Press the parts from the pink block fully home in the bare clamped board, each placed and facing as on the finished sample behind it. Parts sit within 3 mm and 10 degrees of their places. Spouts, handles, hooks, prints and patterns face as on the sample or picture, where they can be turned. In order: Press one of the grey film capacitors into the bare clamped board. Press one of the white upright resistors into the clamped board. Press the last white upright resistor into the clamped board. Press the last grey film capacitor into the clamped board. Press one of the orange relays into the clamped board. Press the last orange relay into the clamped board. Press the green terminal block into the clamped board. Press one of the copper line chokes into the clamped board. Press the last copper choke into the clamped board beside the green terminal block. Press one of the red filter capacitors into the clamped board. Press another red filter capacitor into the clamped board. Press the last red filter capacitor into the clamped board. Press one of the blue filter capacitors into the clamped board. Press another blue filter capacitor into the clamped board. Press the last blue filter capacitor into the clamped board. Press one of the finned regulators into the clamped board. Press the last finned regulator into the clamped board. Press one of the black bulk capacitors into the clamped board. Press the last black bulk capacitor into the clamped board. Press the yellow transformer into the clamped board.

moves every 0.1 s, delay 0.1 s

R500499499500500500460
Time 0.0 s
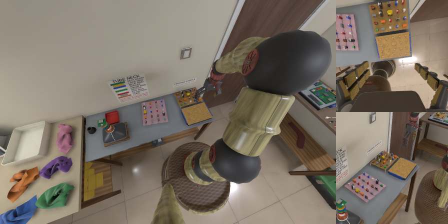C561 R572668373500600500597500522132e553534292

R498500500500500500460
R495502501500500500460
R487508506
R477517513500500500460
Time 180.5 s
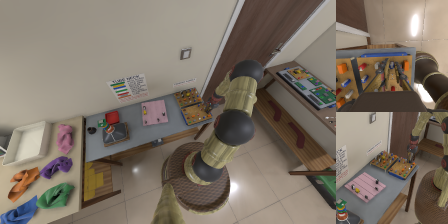C561 R599737383500600500532500405018e577577334

R500499499
hold
hold
hold
R499492499
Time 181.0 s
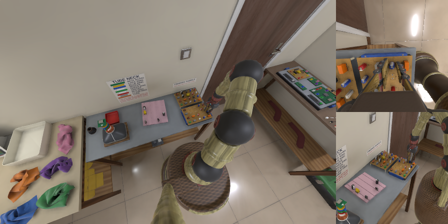C561 R599737383500600500532500405024e577577334

R499485499
R496474498500498500500
R491469497500494500500
R478474496500489500500
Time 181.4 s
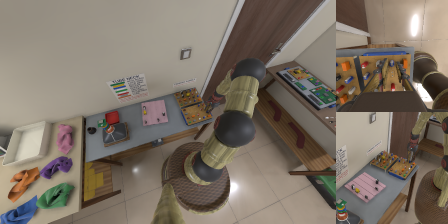C561 R598732383500600500533500406024e576573332

R464486492500486500503
R454495491500484500500
R449498491500483500500
R447498490500483500500
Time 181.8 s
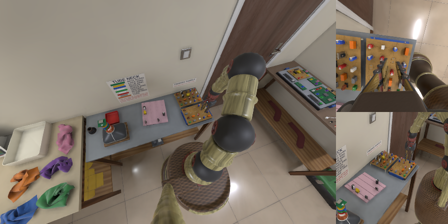C561 R585725381500600500551500414024e567566329

R446499489499483501500
R447499490500483501500
R447499490500483501500
R446498490500483501500
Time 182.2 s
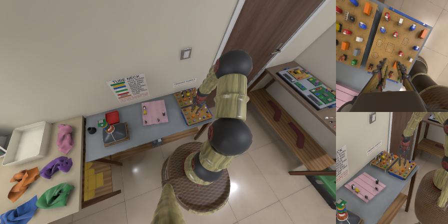C561 R562725377501600500571499429027e555563328

R446498489500484501500
R447499489500484501500
R447499490500483501500
R447499490500483501500
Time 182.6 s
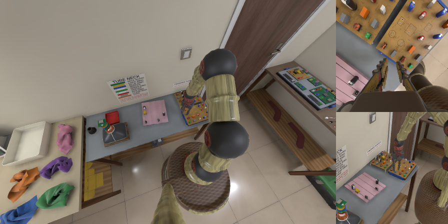C561 R540724373501600500586499449027e541561326

R447499491500483501500
R447499491500483501500
R447498491500484501500
R447498490500484502500
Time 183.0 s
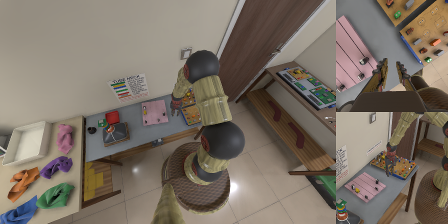C561 R517725369501600500596499473027e528561324

R447499490499483502500
R448499491499483501500
R451499492500483501500
R460504492500484502500
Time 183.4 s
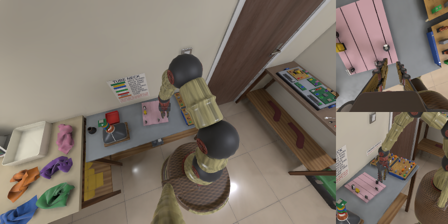C561 R494724366501600500600499497027e515563321

R471510494500486502500
R485512497500491501500
R495511500
R500505500
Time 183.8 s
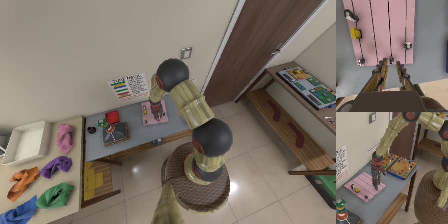C561 R482728363501600500599499517027e507566321

R502501499500500501500
hold
hold
hold
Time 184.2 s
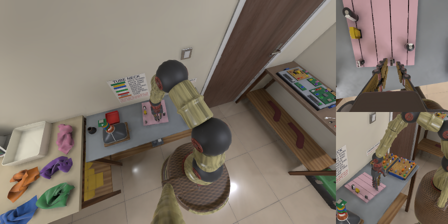C561 R481730363500600500598500518027e506568322

hold
R502499500
hold
R502498499
hold
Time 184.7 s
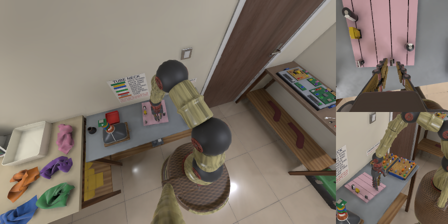C561 R481730363500600500598500518027e507568322

hold
hold
R501503500
R501508499
R502513499
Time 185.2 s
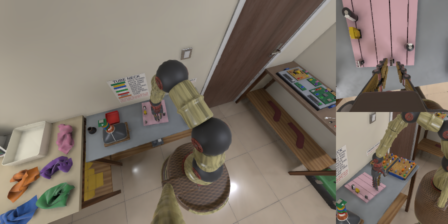C561 R481731364500600500598500518027e506568322

R501514500
R501513500
R501510499500500500473
R501506499
